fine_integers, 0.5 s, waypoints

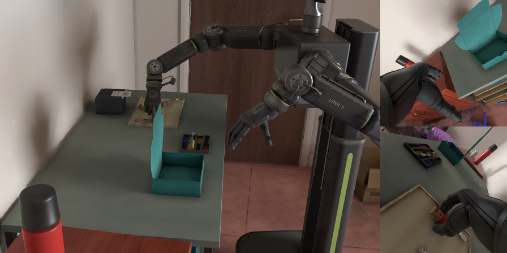R 568 -227 25, 0 -1 -100, 8 100 -1, 32, tips 13 17 105, 20 62 105, 6 62 106, -8 34 55, -18 33 50. L 335 459 254, 0 0 -100, -100 0 0, 81, tips 13 10 103, 18 -89 104, 3 -90 105, -11 -90 102, -24 -88 86. Base. Camera 587 1511 787, -8 -91 -42, -100 8 2
56800,-22709,2484,-1310,-31382,115,3245,1271,1680,10451,1986,6174,10548,581,6197,10582,-835,3392,5540,-1792,3312,4988,33472,45927,25428,22180,-22205,3,8060,1262,1036,10329,1773,-8905,10425,336,-8955,10525,-1055,-9011,10210,-2367,-8788,8574,0,0,0

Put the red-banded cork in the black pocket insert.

56837,-22727,2479,-1306,-31380,116,1453,1274,2583,10462,1998,5034,10569,503,5259,10514,-837,3395,5538,-1795,3341,4945,33489,45928,25423,22183,-22204,9,8060,1262,1036,10329,1773,-8905,10425,336,-8955,10525,-1055,-9011,10210,-2367,-8788,8574,1,15,2
